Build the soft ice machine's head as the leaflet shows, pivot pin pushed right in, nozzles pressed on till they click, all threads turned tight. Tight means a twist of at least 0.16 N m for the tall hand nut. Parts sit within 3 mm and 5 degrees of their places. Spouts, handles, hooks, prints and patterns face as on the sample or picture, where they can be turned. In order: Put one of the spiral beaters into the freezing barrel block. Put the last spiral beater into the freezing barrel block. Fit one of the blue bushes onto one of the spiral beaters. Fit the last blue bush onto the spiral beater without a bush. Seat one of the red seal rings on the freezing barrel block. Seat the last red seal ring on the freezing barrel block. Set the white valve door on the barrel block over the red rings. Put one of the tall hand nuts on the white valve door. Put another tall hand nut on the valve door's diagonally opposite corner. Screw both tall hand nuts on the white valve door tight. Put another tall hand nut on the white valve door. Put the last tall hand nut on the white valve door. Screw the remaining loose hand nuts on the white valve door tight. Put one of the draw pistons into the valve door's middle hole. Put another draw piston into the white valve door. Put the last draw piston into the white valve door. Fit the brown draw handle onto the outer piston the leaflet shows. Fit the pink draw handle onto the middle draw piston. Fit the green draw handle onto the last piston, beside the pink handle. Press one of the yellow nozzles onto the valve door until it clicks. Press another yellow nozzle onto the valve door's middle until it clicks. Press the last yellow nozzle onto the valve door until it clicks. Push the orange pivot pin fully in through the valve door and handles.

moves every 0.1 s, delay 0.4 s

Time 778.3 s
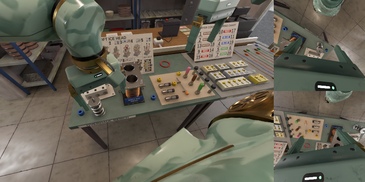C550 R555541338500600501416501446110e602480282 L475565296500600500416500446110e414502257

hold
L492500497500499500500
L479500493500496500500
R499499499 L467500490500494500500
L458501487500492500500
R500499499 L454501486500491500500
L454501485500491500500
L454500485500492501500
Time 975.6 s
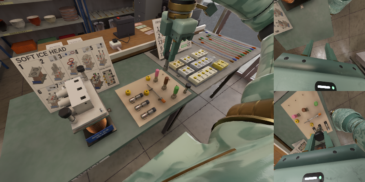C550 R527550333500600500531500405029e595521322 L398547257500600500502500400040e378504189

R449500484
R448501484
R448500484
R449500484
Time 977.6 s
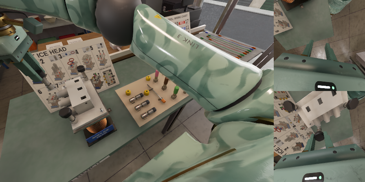C550 R420557316500600499531499405029e490515303 L398547257500600500502500400040e378504189

hold
hold
hold
hold
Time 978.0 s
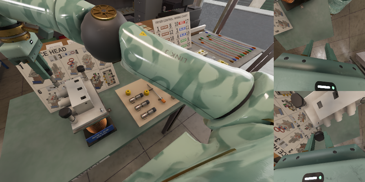C550 R418561322500600500531500405029e486518299 L398547257500600500502500400040e378504189

R503501501
R506503502
R508503503
R508503503
R506503502499500500500
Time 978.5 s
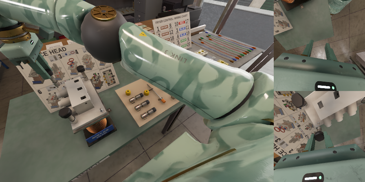C550 R418561322500600500531500405029e487518300 L398547257500600500502500400040e378504189

R504502501
R502504500
R501506499
R501507500
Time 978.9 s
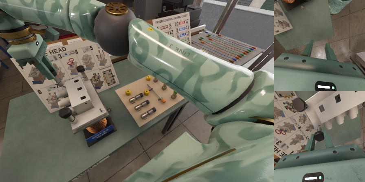C550 R421563324500600501531501405029e490518305 L398547257500600500502500400040e378504189

R500507500
R500505500
R501503499
R501501500
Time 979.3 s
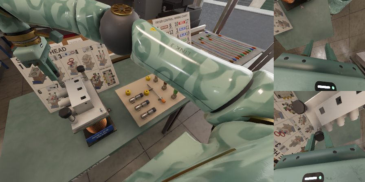C550 R422566324500600500531500405029e492520308 L398547257500600500502500400040e378504189

hold
hold
R501499500
hold
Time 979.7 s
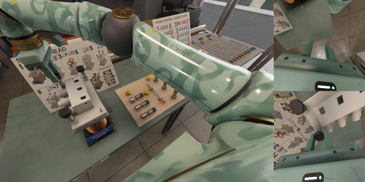C550 R422567324500600500531500405029e492521308 L398547257500600500502500400040e378504189

hold
hold
R501499500500500500513
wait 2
R500500499
R500496499
R500485499
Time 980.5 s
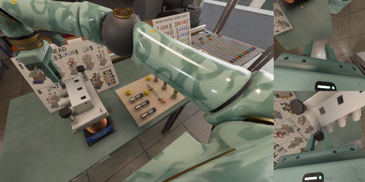C550 R422567324500600500531500405038e492521308 L398547257500600500502500400040e378504189

R508476501
R526475505
R542478509500500500508
R550482511
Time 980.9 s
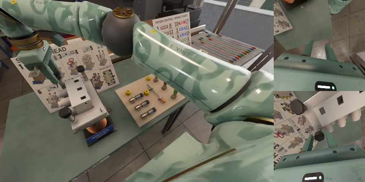C550 R422567324500600500531500405042e492520308 L398547257500600500502500400040e378504189

R551488510
R551496509
R551504509
R551512510
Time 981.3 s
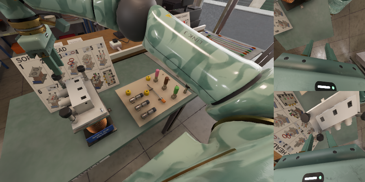C550 R432557326499600500531500405049e503514317 L398547257500600500502500400040e378504189

R550516510
R549518509
R548519509
R548519509
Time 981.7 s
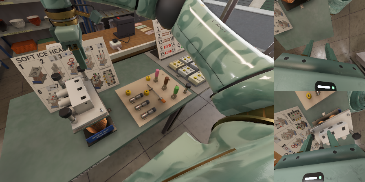C550 R457555331499600500531501405050e531514332 L398547257500600500502500400040e378504189

R549519510
R549519510
R548519510
R548518509
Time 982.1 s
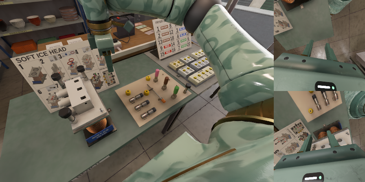C550 R475562335499600500531501405050e547519335 L398547257500600500502500400040e378504189

R548518509
R547518509
R547518509
R547519510500500500500
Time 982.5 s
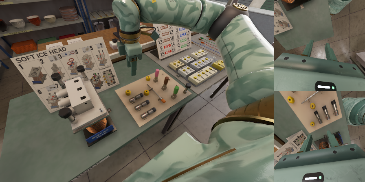C550 R499572340499600500531500405050e574526333 L398547257500600500502500400040e378504189

R547518510
R548518510
R547518509
R547518509
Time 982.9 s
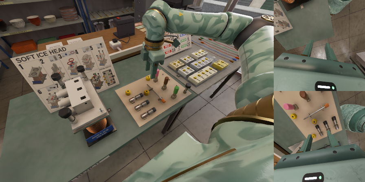C550 R521580344499600500531500405050e593531325 L398547257500600500502500400040e378504189

R547518510
R547518510
R546518510
R546518510500500500500
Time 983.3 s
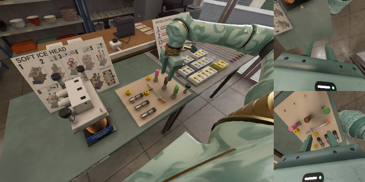C550 R539587348499600500531500405050e605534316 L398547257500600500502500400040e378504189

R543517509
R533512507
R521507504
R509503502
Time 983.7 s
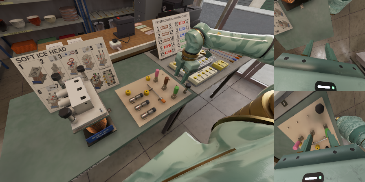C550 R560596352499600500531500405050e615535304 L398547257500600500502500400040e378504189

hold
hold
R500507495
R501514492500500499500
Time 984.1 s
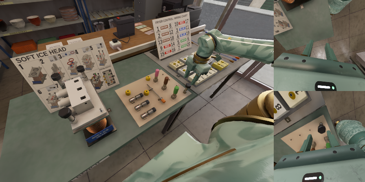C550 R575601355499600500531500405050e619535298 L398547257500600500502500400040e377504189

R501517493
R500517497
R500514499
R500509500
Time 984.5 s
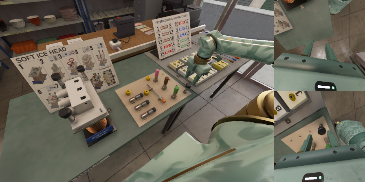C550 R576603354499600500531500405050e619535298 L398547257500600500502500400040e378504189

R500505499
hold
hold
R500499500500500500460
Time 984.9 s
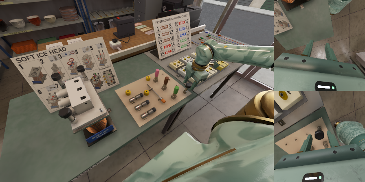C550 R576611353500600500531500405050e619535298 L398547257500600500502500400040e378504189

R500499500500500500460
R500499500500500500460
R500500500500500500490
R500500500500500500490
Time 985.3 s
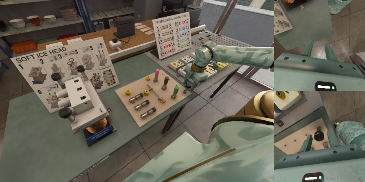C550 R576612352500600500531500405050e619536298 L398547257500600500502500400040e378504189

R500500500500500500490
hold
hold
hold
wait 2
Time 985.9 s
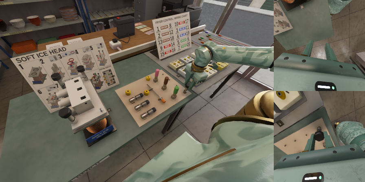C550 R576612353500600499531499405029e618536299 L398547257500600500502500400040e378504189

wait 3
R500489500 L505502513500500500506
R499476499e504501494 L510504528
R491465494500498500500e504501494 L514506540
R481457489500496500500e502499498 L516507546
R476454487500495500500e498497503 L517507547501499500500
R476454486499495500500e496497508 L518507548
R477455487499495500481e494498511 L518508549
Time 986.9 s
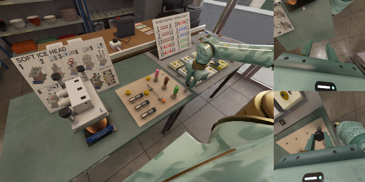C550 R576606352500600500531500405030e619535297 L400548263500600500502500400046e378502195

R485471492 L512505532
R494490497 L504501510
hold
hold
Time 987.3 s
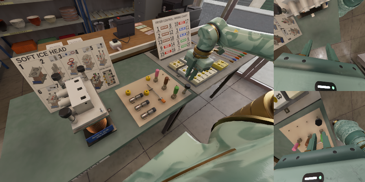C550 R566587347500600500537500407019e619535298 L407552284500600499503499400046e383500217

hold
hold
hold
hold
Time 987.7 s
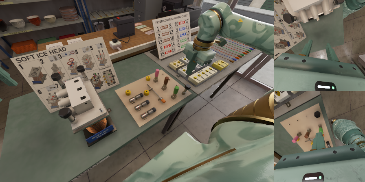C550 R562580345500600500540500408000e618534300 L410553292500600500503500400046e386501224

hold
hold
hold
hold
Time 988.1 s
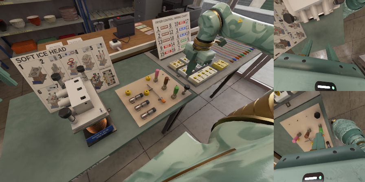C550 R562580345500600500540500408000e618534300 L410553292500600500503500400046e386501224

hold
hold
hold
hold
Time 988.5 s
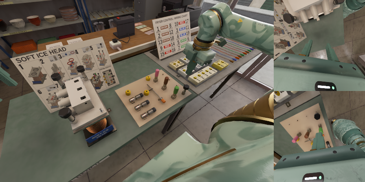C550 R562580345500600500540500408000e618534300 L410553292500600500503500400046e386501224

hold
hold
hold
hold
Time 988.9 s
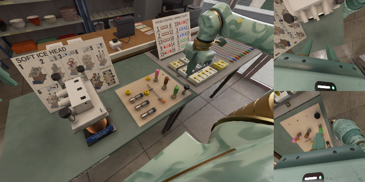C550 R562580345500600500540500408000e618534300 L410553292500600500503500400046e386501224

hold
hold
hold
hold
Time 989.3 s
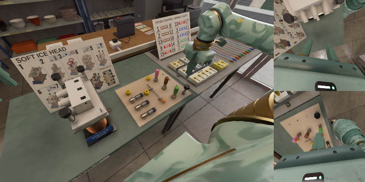C550 R562580345500600500540500408000e618534300 L410553292500600500503500400046e386501224

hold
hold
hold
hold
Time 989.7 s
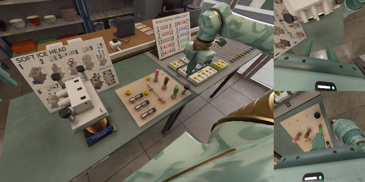C550 R562580345500600500540500408000e618534300 L410553292500600500503500400046e386501224

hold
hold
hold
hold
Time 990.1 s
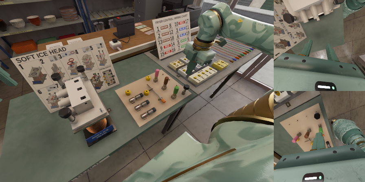C550 R562580345500600500540500408000e618534300 L410553292500600500503500400046e386501224

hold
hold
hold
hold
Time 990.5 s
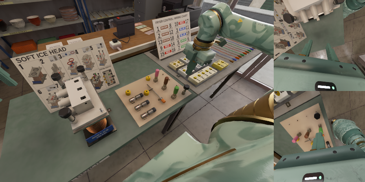C550 R562580345500600500540500408000e618534300 L410553292500600500503500400046e386501224

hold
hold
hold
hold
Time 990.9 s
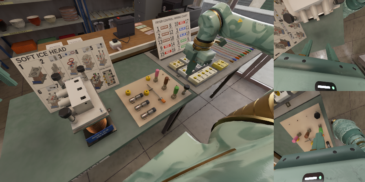C550 R562580345500600500540500408000e618534300 L410553292500600500503500400046e386501224

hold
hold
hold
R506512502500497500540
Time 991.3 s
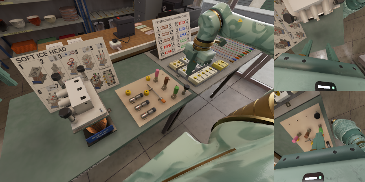C550 R562580345500600500540500408000e618534300 L410553292500600500503500400046e386501224

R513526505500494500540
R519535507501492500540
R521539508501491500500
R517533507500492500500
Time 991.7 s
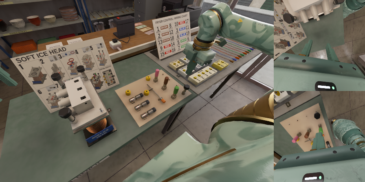C550 R562580345500600500540500408000e618534300 L410553292500600500503500400046e386501224

R512523505500494500500
R506510502
R502502500
hold
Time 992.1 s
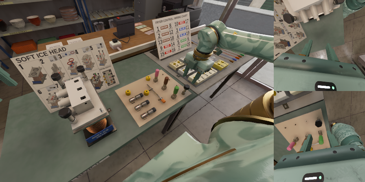C550 R571596349500600500551500414049e620535296 L410553292500600500503500400046e386501224

hold
hold
hold
hold
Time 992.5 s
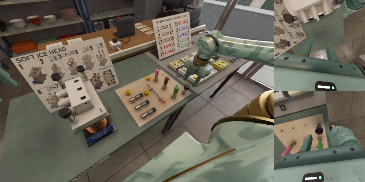C550 R573601350500600500554500416049e620535296 L410553292500600500503500400046e386501224

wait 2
R500508500
R501517500500500501500
R501520500
R500519500
R500515500
R500510500
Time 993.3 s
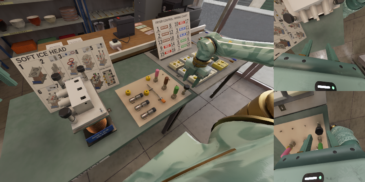C550 R573603350500600500554500416049e620535296 L410553292500600500503500400046e386501224

R500505499
hold
hold
R500499500500500500460
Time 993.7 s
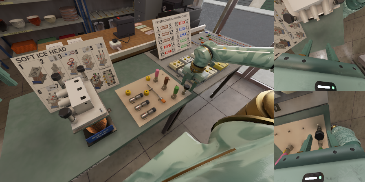C550 R573611350500600500555500416049e619536298 L410553292500600500503500400046e386501224

R500499500500500500460
R500500500500500500468
hold
R500500499
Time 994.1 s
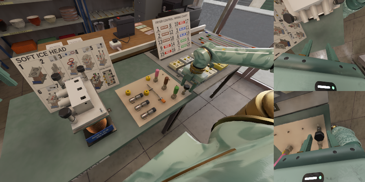C550 R573612350500600500555500416047e619536298 L410553292500600500503500400046e386501224

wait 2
R500488499 L505501512
R499475499 L510504526
R495463498e504500495 L514506536
R490454495e502501497 L515506542
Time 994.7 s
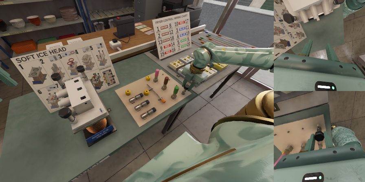C550 R573612350500600500555500416030e619536298 L410553292500600500503500400046e386501224

R487450493 L516507545
R487451492 L516507543
R487451492500500499500 L513505534501500500500
R486451492 L508503523
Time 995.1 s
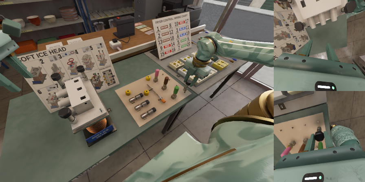C550 R571596349499600500554501416030e620535296 L415555307500600499503499400046e394502238

R482452490 L504501512
R477456488
R469464484
R462474480
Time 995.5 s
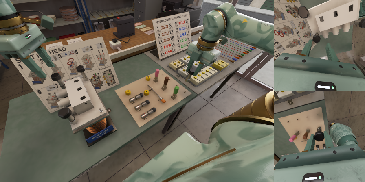C550 R565574345500600500554500416030e618534299 L421558322500600499503499400046e406505251

R457485478500501500500
R455494476e474493528
R454498476e472492527
R454499476
